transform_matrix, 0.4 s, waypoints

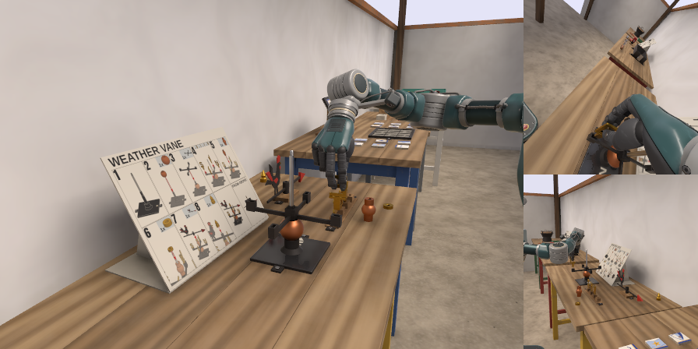R 415 149 189, -3 2 -100, -30 95 3, 0, tips 15 38 124, 24 52 126, 6 54 125, -10 43 56, -22 42 51. Base. Camera -1 791 429, 68 -67 -28, -71 -71 -2
matrix: -0.953 -0.301 -0.032 0.415 -0.302 0.953 0.025 0.149 0.023 0.033 -0.999 0.189; gripper: 0.000; thumb: 0.015 0.038 0.124; index: 0.024 0.052 0.126; middle: 0.006 0.054 0.125; ring: -0.010 0.043 0.056; little: -0.022 0.042 0.051
base: 0.000 0.000 0.000

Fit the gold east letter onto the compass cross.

matrix: -0.954 -0.298 -0.032 0.415 -0.299 0.954 0.027 0.150 0.022 0.035 -0.999 0.176; thumb: 0.018 0.051 0.120; index: 0.022 0.044 0.123; middle: 0.005 0.050 0.123; little: -0.021 0.041 0.052
